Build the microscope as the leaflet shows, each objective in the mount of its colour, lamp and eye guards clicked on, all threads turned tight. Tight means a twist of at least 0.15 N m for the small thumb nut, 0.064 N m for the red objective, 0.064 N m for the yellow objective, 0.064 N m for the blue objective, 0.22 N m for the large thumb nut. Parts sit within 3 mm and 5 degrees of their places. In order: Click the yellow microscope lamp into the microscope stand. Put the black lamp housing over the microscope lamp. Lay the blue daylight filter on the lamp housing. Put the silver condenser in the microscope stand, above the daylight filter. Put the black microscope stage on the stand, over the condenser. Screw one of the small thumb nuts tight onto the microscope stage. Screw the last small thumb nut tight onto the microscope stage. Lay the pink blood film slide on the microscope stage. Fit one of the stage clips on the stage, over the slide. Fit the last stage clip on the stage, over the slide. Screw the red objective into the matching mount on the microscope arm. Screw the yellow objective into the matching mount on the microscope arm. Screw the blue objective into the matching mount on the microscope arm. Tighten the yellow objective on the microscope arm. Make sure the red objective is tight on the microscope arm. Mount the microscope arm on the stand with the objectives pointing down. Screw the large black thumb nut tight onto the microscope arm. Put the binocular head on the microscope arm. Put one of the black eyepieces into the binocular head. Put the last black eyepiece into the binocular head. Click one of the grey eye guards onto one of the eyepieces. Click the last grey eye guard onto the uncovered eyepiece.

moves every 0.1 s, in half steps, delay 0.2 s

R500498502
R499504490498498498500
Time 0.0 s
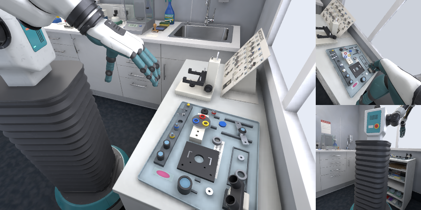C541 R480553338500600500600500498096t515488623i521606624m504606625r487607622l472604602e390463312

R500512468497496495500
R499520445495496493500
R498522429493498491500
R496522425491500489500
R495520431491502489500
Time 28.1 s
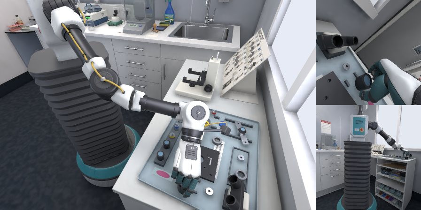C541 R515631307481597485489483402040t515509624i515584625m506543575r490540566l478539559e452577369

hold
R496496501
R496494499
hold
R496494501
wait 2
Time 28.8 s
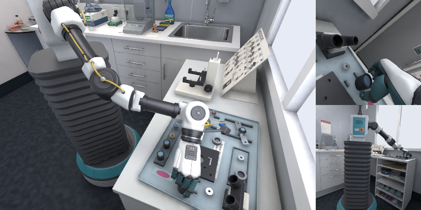C541 R515631307481597485489483402040t515509624i515584625m506543575r490540566l478539559e451576369

hold
Rt500506500i500495500
hold
Rt500506500i500495500
Rt500504500i500495500
Rt500503500i500495500
Rt500503500i500495500
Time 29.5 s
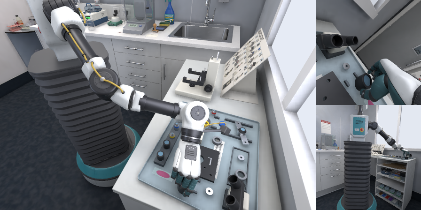C541 R515631307481597485489483402031t515515624i515579625m506543575r490540566l478539559e451576369

Rt500504500i500495500
Rt500503500
Rt501510498i501489498m500500498r500500498l501500498
Rt501518496i502482496m500500497r500500497
R496490501t501520496i502480495m500500497l501500497
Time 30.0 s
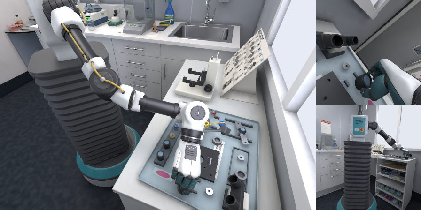C541 R515631307481597485489483402027t515517625i515575626m506543574r490540566l478539559e451576369

R496482501t501521496i502479495m500500497r500500497
R497466506m500500497r500500497l501500498
R500448514500496500500i503480495m500500497l500500498
R503440535500490500500m500500497r500500497l500500498
R507446568500482500500
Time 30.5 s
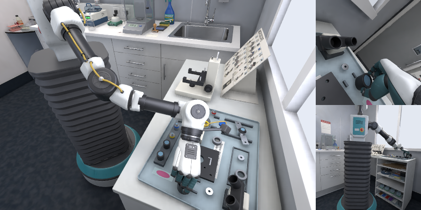C541 R515627307481597485489483402025t515519624i514573625m506543569r490540561l479539556e449574365

R509454596500474500500m500500497r500501497l500501498
R512456617500468500500
R515456625502464502500m500500497l500501498
R519456630502462502500m500501498r499501499
R519460630502462500500
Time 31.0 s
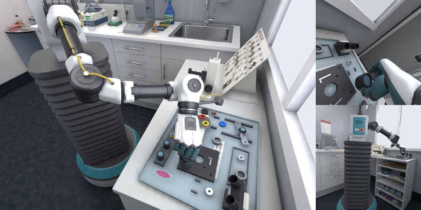C541 R518615328484597480510482402025t515519624i515573625m506543565r490541558l479540553e441566356

R520462634502462500500
R521464630500460500500t501521495m500501499r500501499l500501499
R522466632500458500500
R522470632500458500500
R522474632502456500500
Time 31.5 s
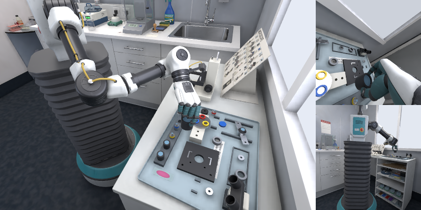C541 R523606361491597476543482411026t515519624i515573625m506545563r490542556l478541551e443583369

R522476632500454500500
R525478630500452500500
R525482630500450500500
R527486631500446500500
R527488631500442500500
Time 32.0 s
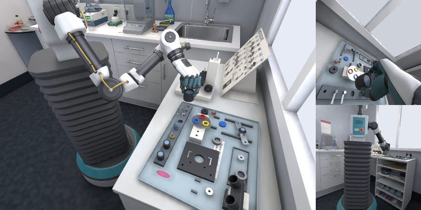C541 R530600394501597475574483435026t515519624i515573625m506545563r490542556l478542551e447600400

R527492627502440500500
R526498619502440498500
R526504608500440498500
R525506598500440500500
R522508580502442500500
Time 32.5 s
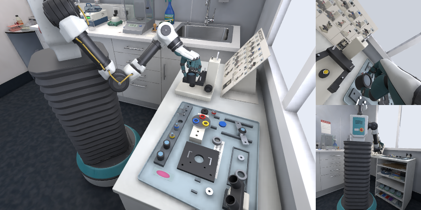C541 R538599426513597479596483479026t515519624i515573625m506545563r490542556l478542551e447604425

R519512565502446500500
R516512547502454500500
R512516534502464500500
R506532519502476500500
R501550510500486500500
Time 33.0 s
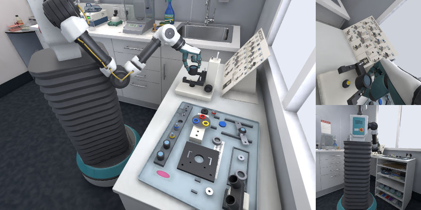C541 R544602444521597486596483524026t515519624i515573625m506545563r490542556l478542551e448603427

R499558504
R498556502
R498542502
R496526501t500521495r500501500
R498512500
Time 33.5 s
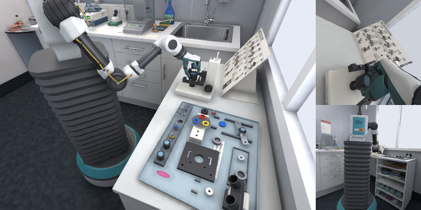C541 R545615446521597488593483532026t515519624i515573625m506545563r490542556l478542551e442606424

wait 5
R498496502
hold
hold
R498498502
R500502502502500502500
R498510500
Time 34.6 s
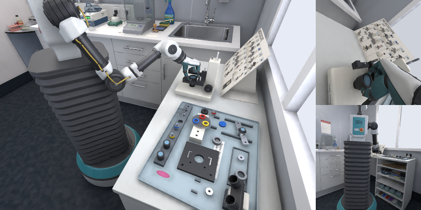C541 R545618446522597488593483532026t514519624i515573625m506545563r490543556l478542551e442606424

R498516500
R496520501
R498516502
R498508502
hold
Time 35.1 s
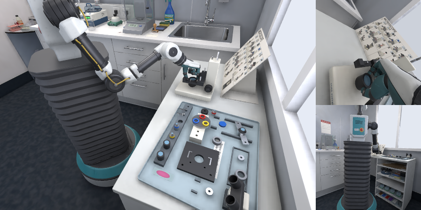C541 R545623446520597489593484532026t514519624i515573625m506545563r490543556l478542551e441607424

hold
Rt501516497i502484497
Rt500505499i501495499
Rt500499500i500501500
R498492502t500497500i500503500
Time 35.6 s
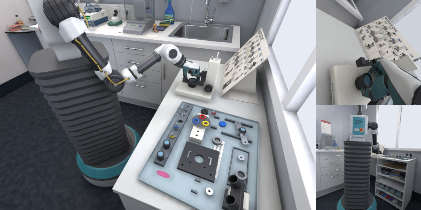C541 R545623446520597489593484532026t514518624i515574625m506545563r490543556l478542551e440607424

R498472502t500495500i500504500
R498446502
R498420500t500498500m500499502r500499502l500499501
R497410495i500501500m500499506r500497503l500498504
R489414476t501500500i500501500r500498506l501497504
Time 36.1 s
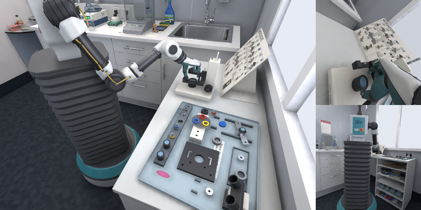C541 R545615446521597489593484532034t514513624i515578625m506545563r490543556l478542551e444605424

R479432447500502500500m500500506r500500504l501499505
R480454410504508503500m500500506r500500503
R488474381507518507500t500501500r500500502l500500503
R508496366510530514500r500500502
R526514366514540518500m500500501r500500502l500500502
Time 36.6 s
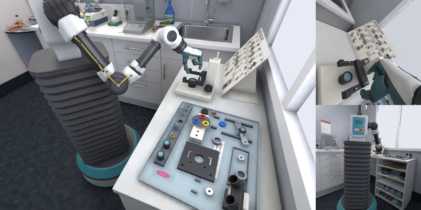C541 R542600429518598490595485526033t515514624i515579625m506544573r490541563l479539557e448600402

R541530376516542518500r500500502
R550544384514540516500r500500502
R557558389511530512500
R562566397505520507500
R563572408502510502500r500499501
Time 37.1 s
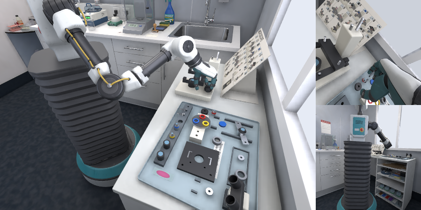C541 R552610397502600499600498493033t515514624i515579625m506544574r490541566l478539559e452586379

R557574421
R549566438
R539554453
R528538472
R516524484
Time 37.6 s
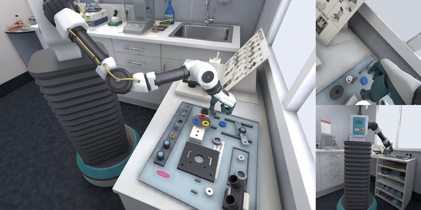C541 R566627377500600501599501488033t515514624i515579625m506544574r490540567l478539559e461583386

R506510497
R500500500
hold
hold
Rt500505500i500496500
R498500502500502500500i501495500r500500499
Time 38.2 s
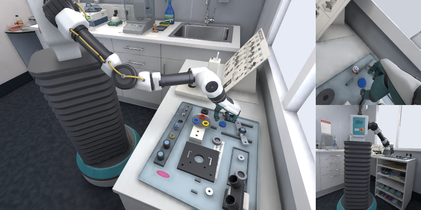C541 R569631375500600500599500488033t515514624i515579625m506544574r490540567l478539559e464582389

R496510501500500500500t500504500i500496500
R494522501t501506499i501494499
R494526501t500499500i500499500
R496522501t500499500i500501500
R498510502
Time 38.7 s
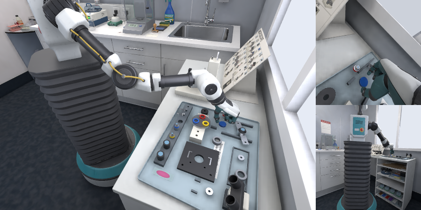C541 R568635375500600500599500488023t515521624i516572625m506544574r490540566l478539559e464582391

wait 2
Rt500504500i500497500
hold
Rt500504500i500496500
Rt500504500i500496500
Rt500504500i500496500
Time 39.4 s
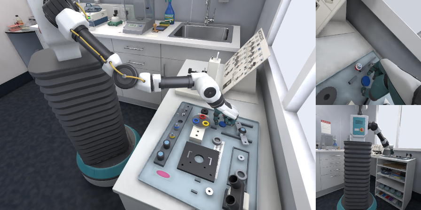C541 R568637375500600500599500488023t515521624i515573625m506544574r490540566l478539559e465582392

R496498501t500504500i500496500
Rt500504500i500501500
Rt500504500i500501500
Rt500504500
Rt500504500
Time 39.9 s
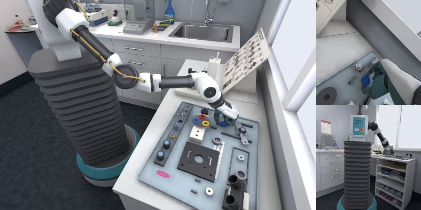C541 R568637375500600500599500488018t515526624i515572625m506544574r490540566l478539559e465582392

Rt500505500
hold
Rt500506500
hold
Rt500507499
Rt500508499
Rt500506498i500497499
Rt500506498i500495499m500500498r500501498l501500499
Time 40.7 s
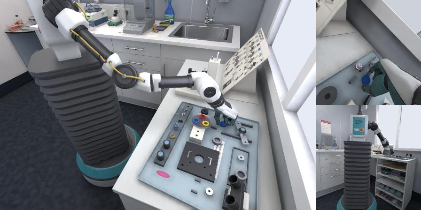C541 R568636375500600500599500488015t515528625i515573626m506544574r490540566l478539559e465582392

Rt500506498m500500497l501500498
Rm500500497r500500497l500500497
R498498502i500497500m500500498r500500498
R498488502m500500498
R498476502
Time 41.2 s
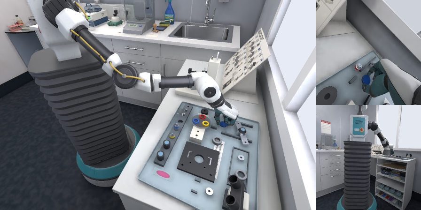C541 R568637375500600500599500488014t515529625i515572625m506544571r490540563l479539557e465582392

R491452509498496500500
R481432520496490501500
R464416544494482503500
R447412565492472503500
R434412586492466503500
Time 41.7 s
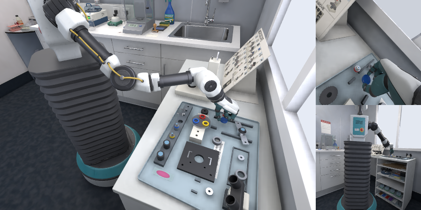C541 R566627378499600498600500493013t515530624i515573626m506544569r490540562l478539556e461583385

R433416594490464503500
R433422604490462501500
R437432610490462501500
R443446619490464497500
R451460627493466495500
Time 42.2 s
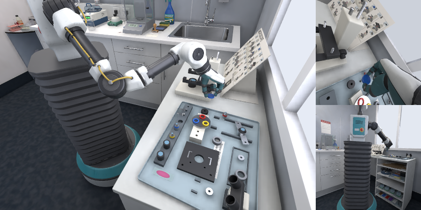C541 R550607400501599488597502523013t515530624i515573626m506544569r490540562l478539556e453584379

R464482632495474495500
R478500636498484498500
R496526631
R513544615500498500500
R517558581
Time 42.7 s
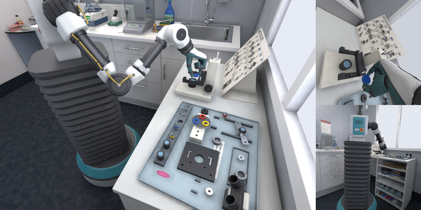C541 R541602432507599485590500543013t515530624i515573626m506544569r490540562l478539556e454599411

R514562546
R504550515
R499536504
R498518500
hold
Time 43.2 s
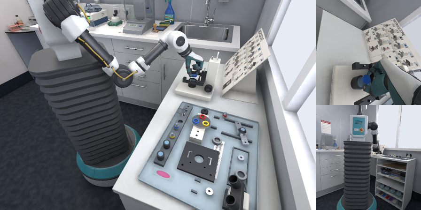C541 R545616446507598484590500544013t515530624i515573626m506544569r490540562l478539556e450602426

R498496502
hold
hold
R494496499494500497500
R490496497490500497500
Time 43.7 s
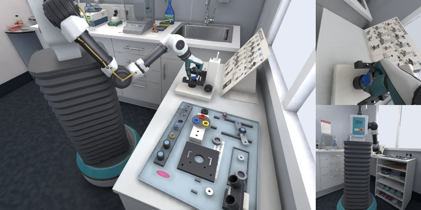C541 R545618446507599484590500544013t515530624i515573626m506544569r490540562l478539556e450602425

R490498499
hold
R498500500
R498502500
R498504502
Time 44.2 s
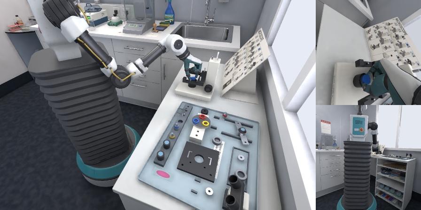C541 R544618446509598480590501543013t515530624i515573626m506544569r490540562l478539556e449603427

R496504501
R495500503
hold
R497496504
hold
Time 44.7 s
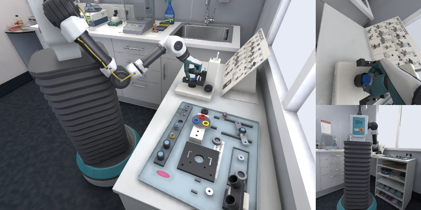C541 R544619446509598480590501543013t515530624i515573626m506544569r490540562l478539556e448603427

R498496502
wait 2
Rt500502500i500498500
Rt500501500i500499500
Rt500498500i500502500
R498492502t500496500i500504500
R498474502t500485500i500510500m500500501r500500501l500500501
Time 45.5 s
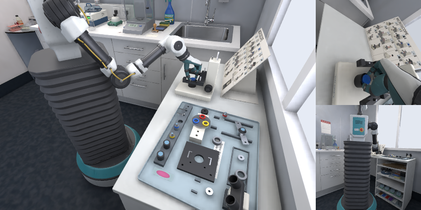C541 R544619446509598480590501544014t515530625i514574626m506544569r490540562l478539556e448603427

R494450499i500507500m500500503r500500502l500500502
R483434490497496504500i500501500m500500504
R471432476496490512500r500500502l501500502
R461444448499484522500m500500502r500500502
R460462420500480532500
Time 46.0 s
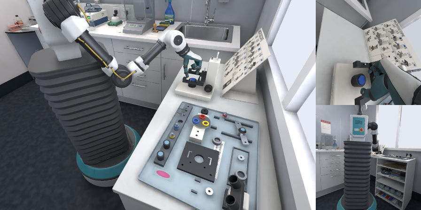C541 R542610445507598480589503545032t515515625i514581626m506544572r490540564l478539558e452601425

R482484397503482537500l500500501
R511502388509486536500
R541520389516490530500
R558532401517494523500
R559536421516498516500
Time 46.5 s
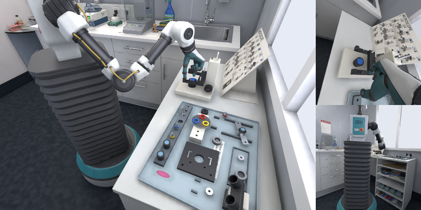C541 R538605422484597482578524558032t515515625i514579626m506544574r490540566l479539560e462587394

R554532441513500510500
R540524461509500505500
R526516475506500503500
R510508489
hold
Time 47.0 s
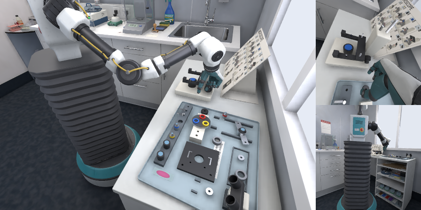C541 R551614406472596494574526563032t515515625i514579626m506544574r490540566l479539560e470577394

hold
hold
B502496500
B507486499
R500498498 B513472498
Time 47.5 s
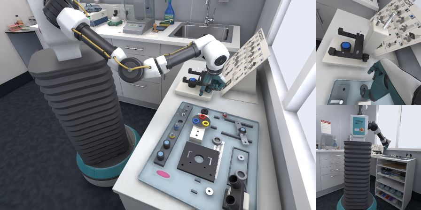C541 R552614405472596494574526563032t515515625i514579626m506544574r490540566l479539560e471577394

B519460498
B523452498
B523451497
B520456497
R493492507500500500500 B515467498
